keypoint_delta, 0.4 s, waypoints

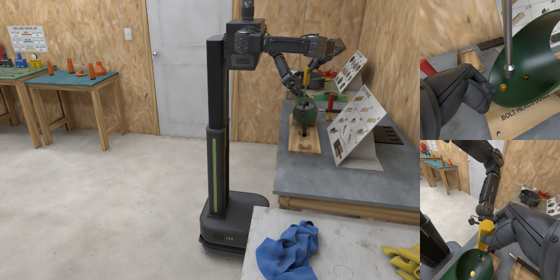R 538 415 1716, -53 85 -1, -2 0 100, 12, tips 13 24 104, 12 59 104, 5 38 52, -9 36 47, -19 36 42. L 541 647 1751, -11 86 -49, -96 3 27, 0, tips 17 -37 68, 14 -43 105, 5 -36 63, -9 -34 55, -19 -32 50. Base. Camera 1595, -1 43 90, 100 3 0

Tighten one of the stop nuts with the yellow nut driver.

R504515518500500512500500488t504538479i509458475m500500500r500500500l500500500 L501502500500499500500500500t500500500i495493501m500500500r500500500l500500500 B500500500
